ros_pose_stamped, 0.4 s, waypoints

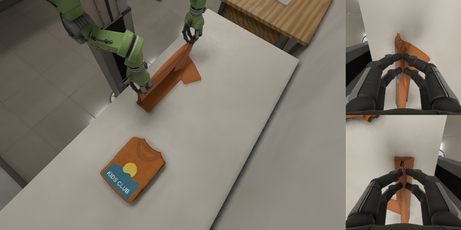R 299 -201 969, 5 0 -100, -100 0 -5, 0, tips 18 -6 147, 18 11 147, -18 9 147, -18 -8 147. L 301 204 969, 5 0 -100, 100 0 5, 1, tips 18 6 147, 18 -11 146, -18 -9 147, -18 8 147. Base. Camera 600 -449 1622, -16 34 -93, 80 60 8
right_pose: {position: {x: 0.2990, y: -0.2010, z: 0.9692}, orientation: {x: -0.708, y: 0.706, z: -0.017, w: 0.018}}
right_gripper: {position: 0.0003}
right_thumb: {thumb_x: 0.0183, thumb_y: -0.0056, thumb_z: 0.1465}
right_index: {index_x: 0.0184, index_y: 0.0107, index_z: 0.1468}
right_middle: {middle_x: -0.0184, middle_y: 0.0086, middle_z: 0.1469}
right_ring: {ring_x: -0.0184, ring_y: -0.0082, ring_z: 0.1471}
left_pose: {position: {x: 0.3007, y: 0.2040, z: 0.9693}, orientation: {x: 0.709, y: 0.705, z: 0.018, w: 0.016}}
left_gripper: {position: 0.0006}
left_thumb: {thumb_x: 0.0184, thumb_y: 0.0058, thumb_z: 0.1469}
left_index: {index_x: 0.0184, index_y: -0.0107, index_z: 0.1465}
left_middle: {middle_x: -0.0184, middle_y: -0.0092, middle_z: 0.1466}
left_ring: {ring_x: -0.0184, ring_y: 0.0078, ring_z: 0.1469}
base: {forward: 0.0000, left: 0.0000, turn_left: 0.000}

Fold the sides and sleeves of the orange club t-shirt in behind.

right_pose: {position: {x: 0.3201, y: -0.2010, z: 0.9509}, orientation: {x: -0.708, y: 0.706, z: 0.010, w: -0.008}}
right_gripper: {position: 0.0000}
right_thumb: {thumb_x: 0.0184, thumb_y: 0.0214, thumb_z: 0.1290}
right_index: {index_x: 0.0184, index_y: -0.0280, index_z: 0.1210}
right_middle: {middle_x: -0.0184, middle_y: -0.0301, middle_z: 0.1203}
right_ring: {ring_x: -0.0184, ring_y: 0.0314, ring_z: 0.1195}
left_pose: {position: {x: 0.3230, y: 0.2039, z: 0.9510}, orientation: {x: 0.712, y: 0.702, z: -0.007, w: -0.010}}
left_gripper: {position: 0.0000}
left_thumb: {thumb_x: 0.0184, thumb_y: -0.0215, thumb_z: 0.1292}
left_index: {index_x: 0.0184, index_y: 0.0275, index_z: 0.1217}
left_middle: {middle_x: -0.0184, middle_y: 0.0281, middle_z: 0.1214}
left_ring: {ring_x: -0.0184, ring_y: -0.0297, ring_z: 0.1203}
base: {forward: 0.0001, left: 0.0000, turn_left: 0.000}
